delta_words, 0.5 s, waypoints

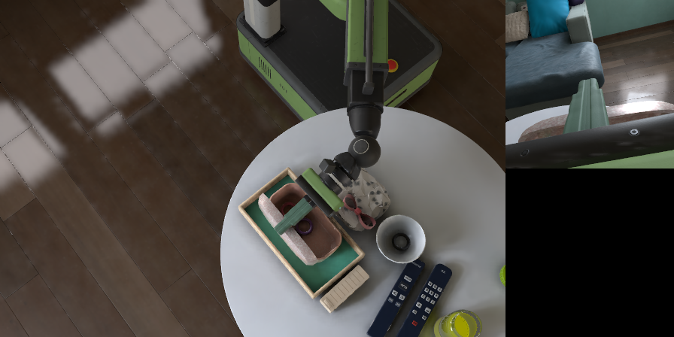R -2 1421 333, -74 24 -63, -65 0 76, 0. Camera 1616, -4 95 32, 100 5 0

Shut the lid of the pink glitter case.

R right 19 down 10 away 14 tipaway 2 tipright 2 open 1
